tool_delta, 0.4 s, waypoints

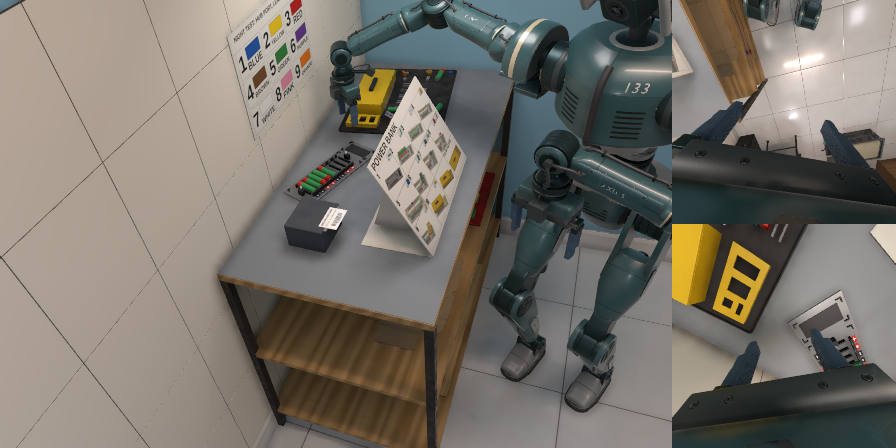R -81 948 1514, -1 100 0, 46 0 -89, 71. L 307 820 789, 0 100 0, 67 0 -75, 110. Base. Camera 1044, -9 68 73, 99 13 0

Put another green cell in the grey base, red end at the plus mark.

R498502500500500500500 L497502501500500500500 B474487461
